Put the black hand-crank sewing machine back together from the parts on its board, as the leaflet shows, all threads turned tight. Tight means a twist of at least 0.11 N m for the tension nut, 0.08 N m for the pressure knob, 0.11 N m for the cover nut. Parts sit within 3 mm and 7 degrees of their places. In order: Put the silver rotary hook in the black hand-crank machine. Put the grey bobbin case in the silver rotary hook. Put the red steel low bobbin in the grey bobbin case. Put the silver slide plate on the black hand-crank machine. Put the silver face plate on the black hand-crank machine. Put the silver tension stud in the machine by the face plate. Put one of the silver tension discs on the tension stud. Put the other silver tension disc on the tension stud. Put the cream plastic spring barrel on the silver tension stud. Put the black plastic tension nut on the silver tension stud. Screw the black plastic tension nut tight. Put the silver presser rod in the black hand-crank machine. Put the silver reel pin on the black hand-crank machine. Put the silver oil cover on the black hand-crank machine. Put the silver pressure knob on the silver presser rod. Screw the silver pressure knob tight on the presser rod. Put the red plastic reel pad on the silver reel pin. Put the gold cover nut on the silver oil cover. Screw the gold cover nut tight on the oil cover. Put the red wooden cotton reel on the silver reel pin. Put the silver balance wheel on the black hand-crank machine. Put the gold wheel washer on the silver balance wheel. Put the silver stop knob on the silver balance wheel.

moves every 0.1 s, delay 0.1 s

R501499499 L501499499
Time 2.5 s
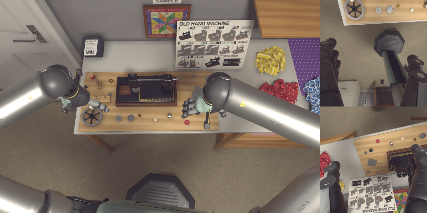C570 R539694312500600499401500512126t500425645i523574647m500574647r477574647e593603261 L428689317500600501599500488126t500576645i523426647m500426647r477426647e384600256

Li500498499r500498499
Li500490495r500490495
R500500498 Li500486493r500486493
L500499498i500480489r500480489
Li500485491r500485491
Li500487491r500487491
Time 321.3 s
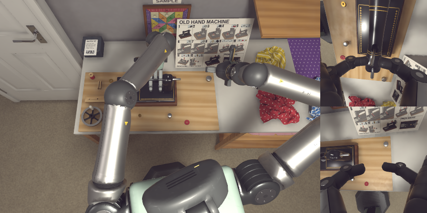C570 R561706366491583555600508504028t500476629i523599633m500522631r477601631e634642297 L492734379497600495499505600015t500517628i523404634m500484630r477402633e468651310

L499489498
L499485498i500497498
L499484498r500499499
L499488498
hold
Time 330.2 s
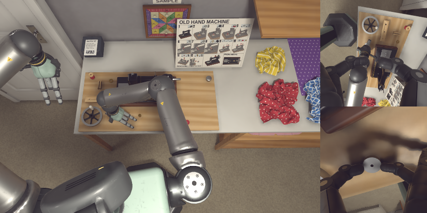C570 R438796337501600500594499467027t500474629i523592638m500519631r477593637e500683332 L396689346500600500492500600016t500517629i523397629m500484630r477398629e373613274

hold
R501494499
R501486499
R501479499t500506498m500492497r500498501
R502474499500502500500i500499501m500491496r500497502
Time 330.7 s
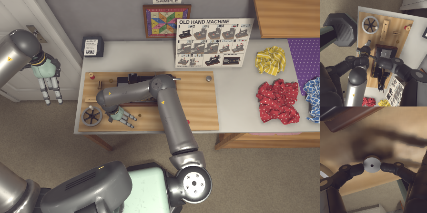C570 R438792337500600500594500467027t500474629i523595636m500519631r477595636e501682332 L396689347500600500492500600016t500517629i523397629m500484630r477398629e373613274

R510469503500511500500t500507497i500498502m500490496r500496503
R520465507501520499500i500497502m500489495r500494504e521479504
R534465513501522499500
R544466516501521499500t500508496i500498501m500488494
R551467518500520499500i500499500r500496502
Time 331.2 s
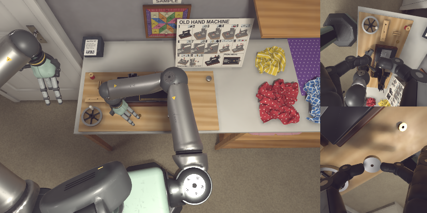C570 R448775341501600501582500442027t500475629i523589640m500519631r477588640e511671334 L396689346500600500492500600016t500517629i523397629m500484630r477398629e373613274

R553468517500518499500r500495503e546475497
R553469515501518499500e544469492
R551468512501518499500r500496502e544473489
R551467511501518500500e545477486
R550466511501518501500e544474482
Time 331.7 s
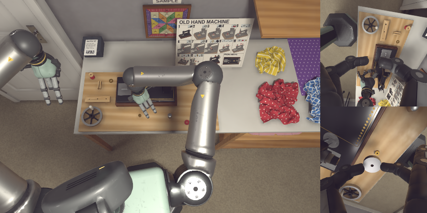C570 R477758349503600502557500418027t500475629i523584643m500519631r477582644e537658331 L396689346500600500492500600016t500517629i523397629m500484630r477398629e373614274

R549465514501519501500i500504497r500498501e541478480
R546465519500520501500e537486481
R541468528499521502500e524488485
R534472538499520501500e507484490
R526479544499518500500e491489499
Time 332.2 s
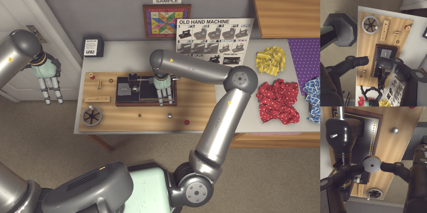C570 R501740361500600502522502403027t500475629i523583643m500519631r477580645e559647320 L397689346499600500492500600016t500517629i523397629m500484630r477398629e373613274

R517487543499516500500e483498507
R509500528499511500500e486505509
R503509512500506500500
R501509502
R501502499501501500500
